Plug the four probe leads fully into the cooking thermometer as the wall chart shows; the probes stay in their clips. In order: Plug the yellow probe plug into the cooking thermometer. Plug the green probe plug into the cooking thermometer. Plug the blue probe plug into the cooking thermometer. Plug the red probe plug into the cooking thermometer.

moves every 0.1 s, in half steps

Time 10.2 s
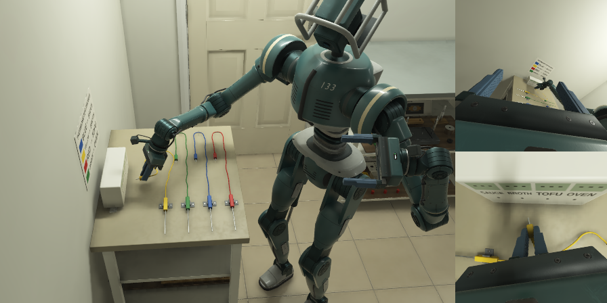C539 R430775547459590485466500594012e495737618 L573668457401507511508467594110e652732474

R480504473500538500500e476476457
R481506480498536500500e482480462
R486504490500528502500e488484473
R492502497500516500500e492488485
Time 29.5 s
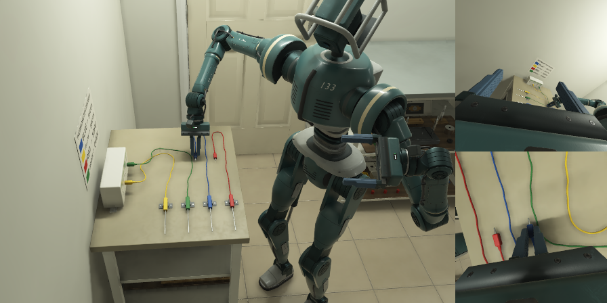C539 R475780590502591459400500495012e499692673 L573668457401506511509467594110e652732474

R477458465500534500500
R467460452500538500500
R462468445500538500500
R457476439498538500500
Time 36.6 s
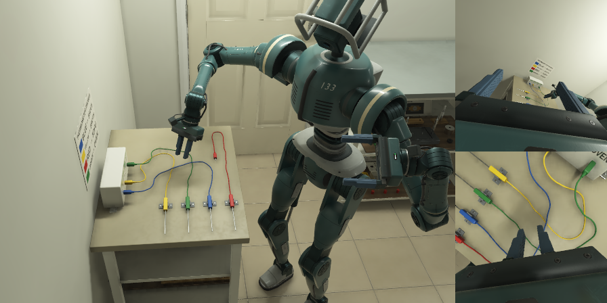C539 R466765570479592466414499550026e492703663 L573668457401506511509467594110e652732473

R568508565500462498500
R570510565502462498500
R568512565502462498500
R565516561500462498500
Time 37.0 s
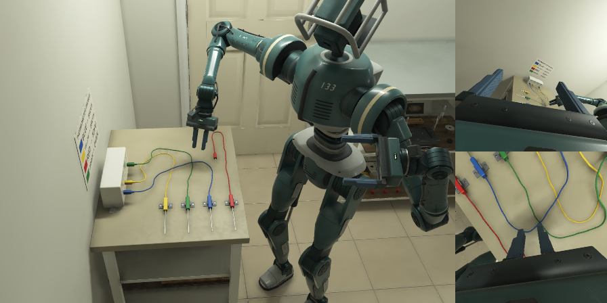C539 R481767585491592462403500523026e500685674 L573668457401506511509467594110e652732473

R563518558500462500500
R555518549502464500500
R544520536502466498500
R527520520500474498500
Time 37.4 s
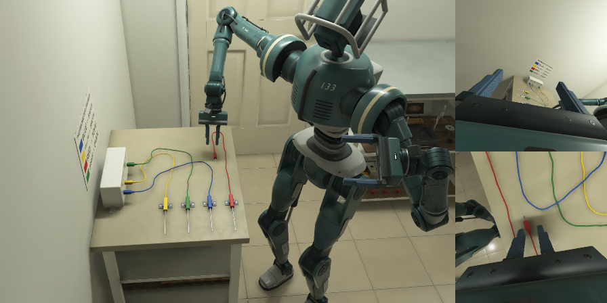C539 R493771596502592461400500496026e504674677 L573668457401506511509467594110e652732473

R513516508500482500500
R507508503
R502504502
hold
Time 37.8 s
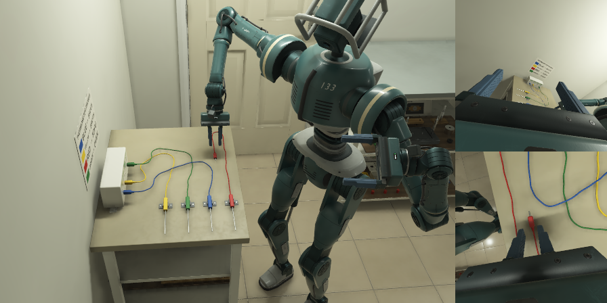C539 R495773597505592461401500488026e504674677 L573668457401506511509467594110e652732473

hold
R499514492
R500530484
R501538482
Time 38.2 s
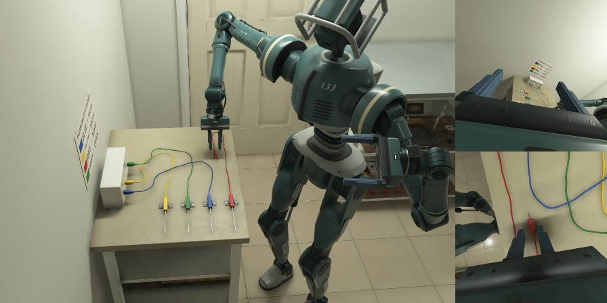C539 R495777595505592461401500488026e502679676 L573668457401507511509467594110e652732473

R502538484
R500530488
R499518492
R501508496
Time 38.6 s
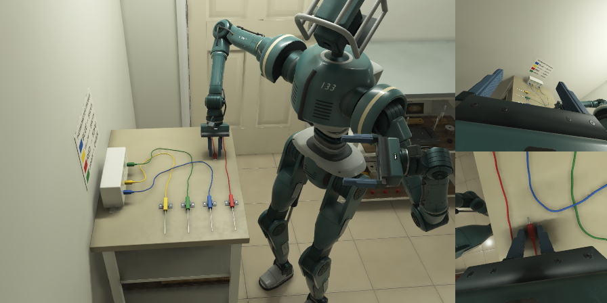C539 R495783593505592461401500488026e500687675 L573668457401507511509467594110e652732473

hold
R500500500
R500500500500500500474
hold
hold
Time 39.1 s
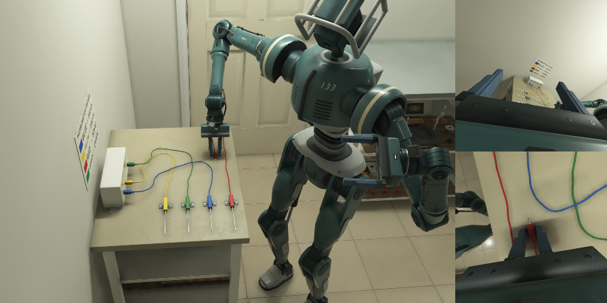C539 R495783593505592461401500488018e500687675 L573668457401507511509467594110e652732473

hold
hold
hold
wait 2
R498488498500508500500
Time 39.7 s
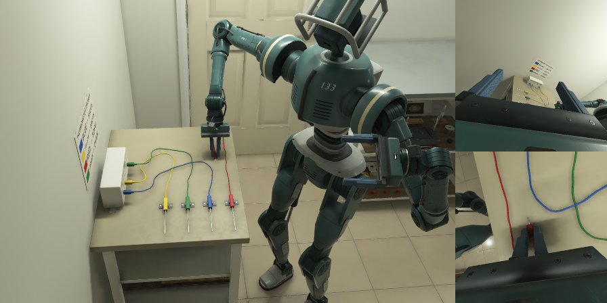C539 R495783593505592461401500488012e500687675 L573668457401506511509467594110e652732473

R493476495500516500500
R478464487500526500500
R461456479500534500500
R449460471500536500500
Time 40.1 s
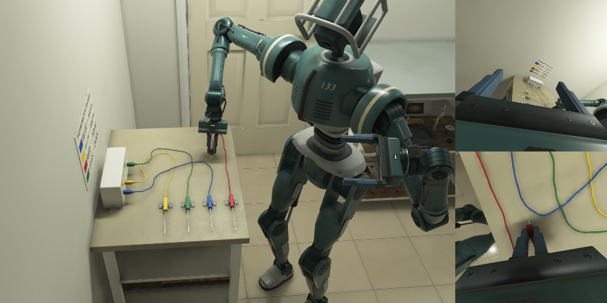C539 R491776590497592461400500507012e501684675 L573668457401506511509467594110e652732473

R440468464498538500500
R436476463498540500500
R434480463500538500500
R434486463500538502500
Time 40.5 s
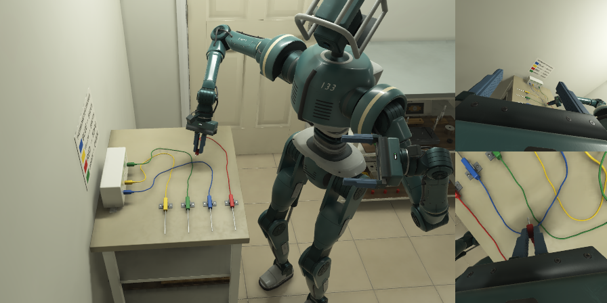C539 R477770582487592463407501536012e498693671 L573668457401506511509467594110e652732473

R434490461500538502500
R432492461500538500500e474550459
R432494463500538500500
R432496463500538502500
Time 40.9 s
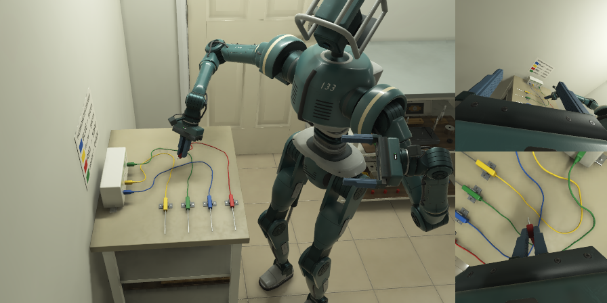C539 R462769573477592469421501561012e492704662 L573668457401507511508467594110e652732473

R432498463498538502500
R432502463498538502500
R430504464500538500500
R430506465500538500500
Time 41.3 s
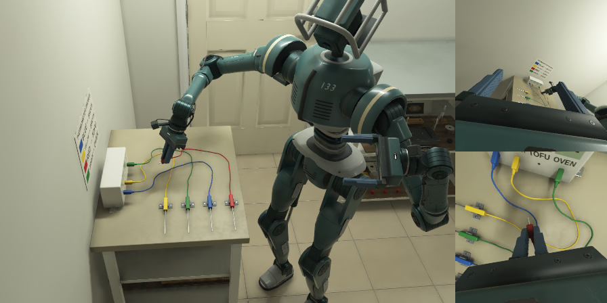C539 R446769564468592477442500582012e487714648 L573668457401507511508467594110e652732473

R433508467500538502500
R435512467500538502500
R437514471500538502500
R444518478500536502500
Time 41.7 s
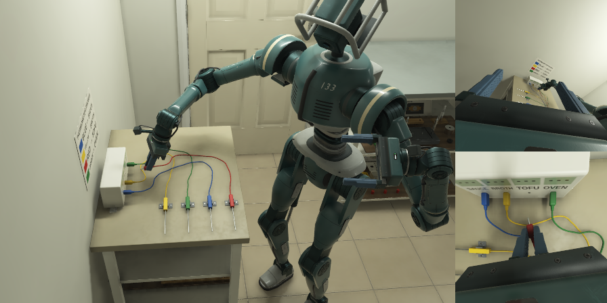C539 R432772556463592488469500595012e484720632 L573668457401507511508467594110e652732473

R457518484500534502500
R473516492498526502500
R483510496498516500500
R494506499500508500500
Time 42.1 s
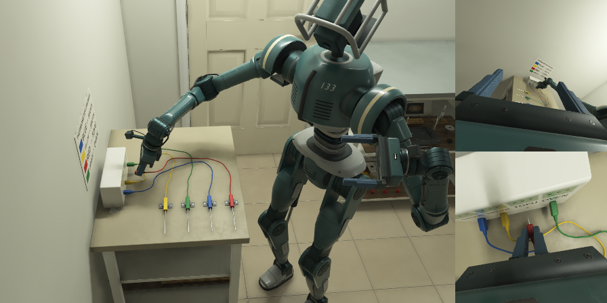C539 R425775554461592495488500599012e483721623 L573668457401507511508467594110e652732473

hold
hold
hold
R496500503
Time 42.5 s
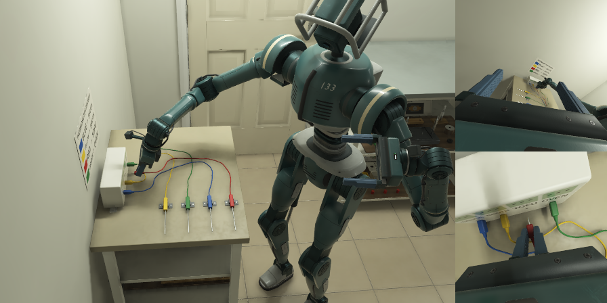C539 R425775554461592496489500599012e483722622 L573668457401506511509467594110e652732473

R492500501500498498500
R490500501
R490500499500498498500
R490500501
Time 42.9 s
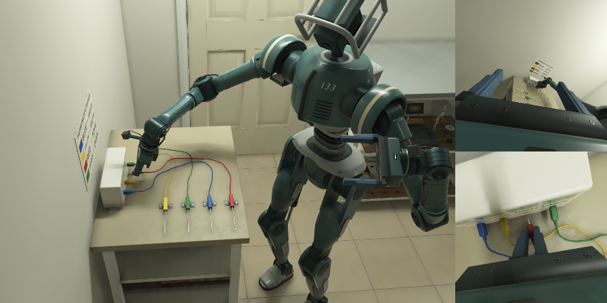C539 R422775554462592496488500599012e483721621 L573668457401506511509467594110e652732473

R490500501500498500500
R488500500500498500500
R488500500
R490500499
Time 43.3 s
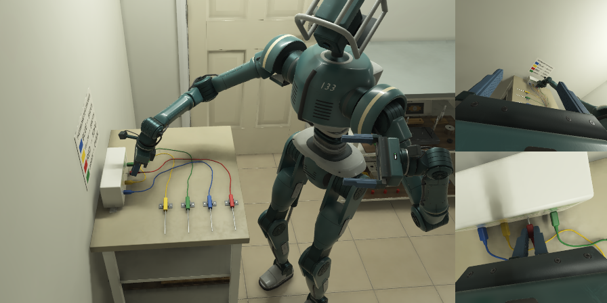C539 R420775554462593495487500599012e482720620 L573668457401506511509467594110e652732473

R490500499
R488500500
R486500500
R484500498
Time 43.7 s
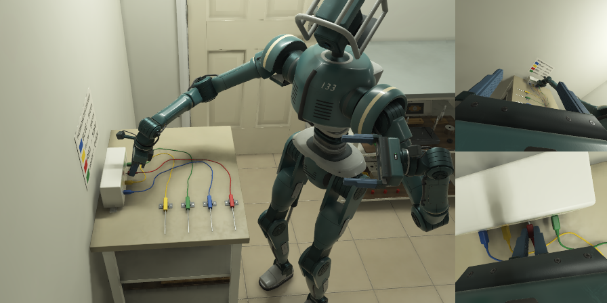C539 R418775554463593495487500599012e482720618 L573668457401506511509467594110e652732473

R484500500
R482500501
R480500499
R478500499
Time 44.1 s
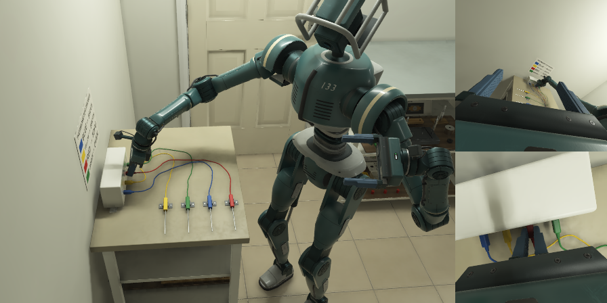C539 R417775553464593496487500599012e482719616 L573668457401506511509467594110e652732473

R490500499
R494500501
R500500502
R502500502
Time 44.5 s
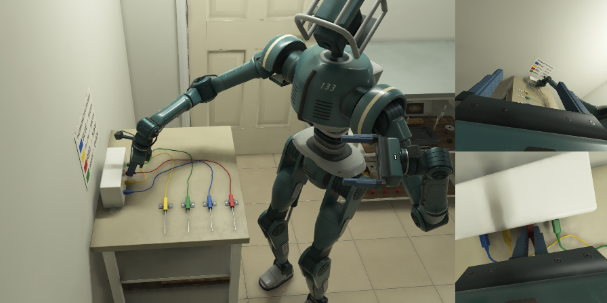C539 R417775553462593495487500599012e482720617 L573668457401507511509467594110e652732473

R504500501
hold
hold
R502500502500500498514
R502498502
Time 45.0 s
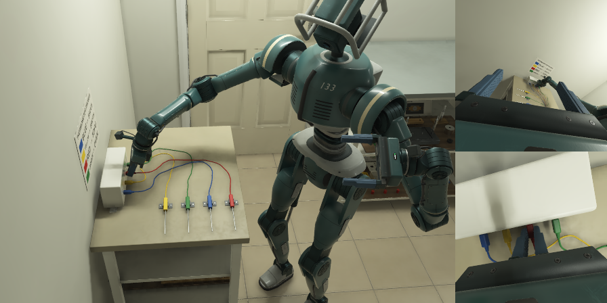C539 R417776554462593495487500599017e482720618 L573668457401507511509467594110e652732473

R506488501
R514474500
R531454502
R543438504502500500510
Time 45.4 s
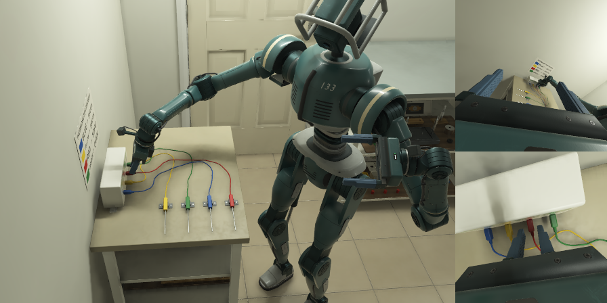C539 R421769554462593495487500599026e481718621 L573668457401507511509467594110e652732473

R553434505
R559434504500500500509
R563438505
R565442505500500498508
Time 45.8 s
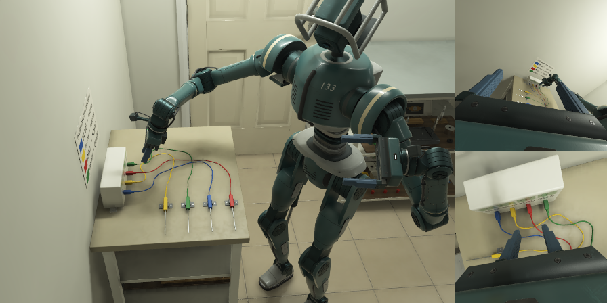C539 R433755555462592495487500599044e481715628 L573668457401506511509467594110e652732473

R557454504
R547464503502500500508
R533476501
R518486501
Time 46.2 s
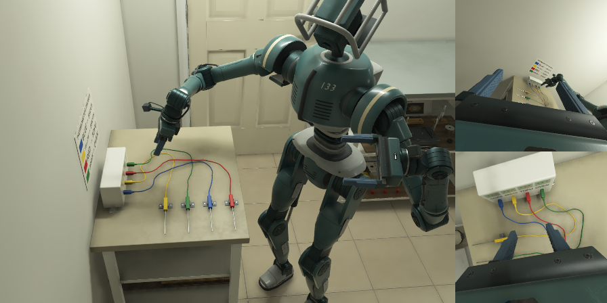C539 R443746556462592495487500599060e481714631 L573668457401506511509467594110e652732473

R508494501
hold
hold
hold
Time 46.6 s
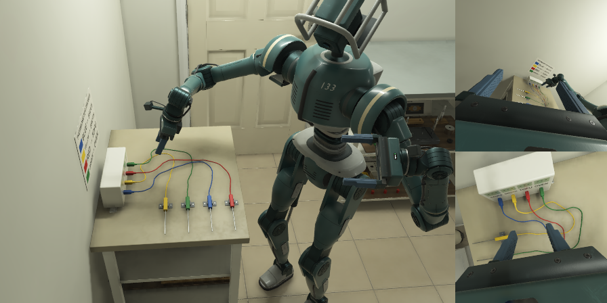C539 R444745557462592495487500599060e481714631 L573668457401506511509467594110e652732473

hold
hold
hold
hold
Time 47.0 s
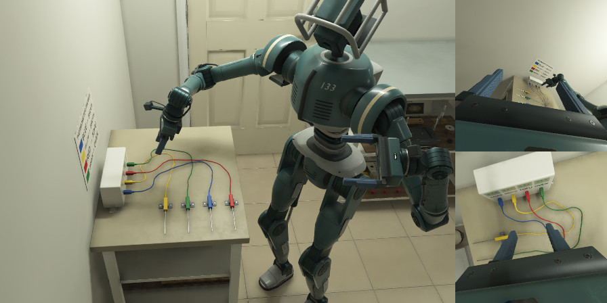C539 R444745556462592495487500599060e481714631 L573668457401506511509467594110e652732473

hold
hold
hold
hold
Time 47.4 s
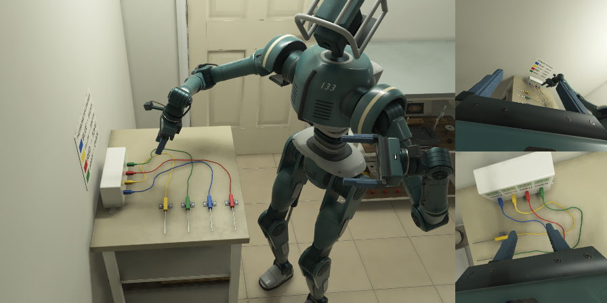C539 R444745556462592495487500599060e481714631 L573668457401506511509467594110e652732473

done
